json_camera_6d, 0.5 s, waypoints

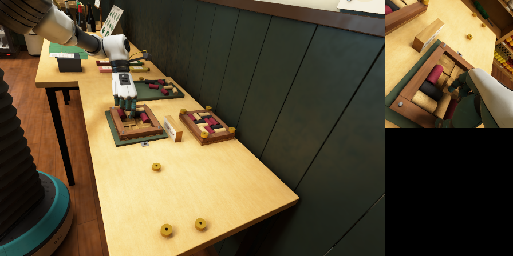R -238 -68 771, -22 74 64, 45 66 -61, 38, tips 15 11 124, 14 82 126, 6 44 70, -10 41 60, -22 39 55. Base. Camera 430, 15 -83 -53
{"arm": {"position": [-0.238, -0.068, 0.771], "rotation": [0.869, -0.151, 0.472, 0.445, 0.656, -0.610], "gripper": 0.038, "thumb": [0.015, 0.011, 0.124], "index": [0.014, 0.082, 0.126], "middle": [0.006, 0.044, 0.070], "ring": [-0.010, 0.041, 0.060], "little": [-0.022, 0.039, 0.055]}, "base": [0.000, 0.000, 0.000]}

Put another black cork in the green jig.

{"arm": {"position": [-0.243, -0.104, 0.785], "rotation": [0.763, -0.245, 0.598, 0.603, 0.604, -0.521], "gripper": 0.037, "thumb": [0.015, 0.011, 0.124], "index": [0.015, 0.082, 0.126], "middle": [0.006, 0.044, 0.074], "ring": [-0.010, 0.041, 0.065], "little": [-0.021, 0.039, 0.059]}, "base": [0.000, 0.000, 0.000]}
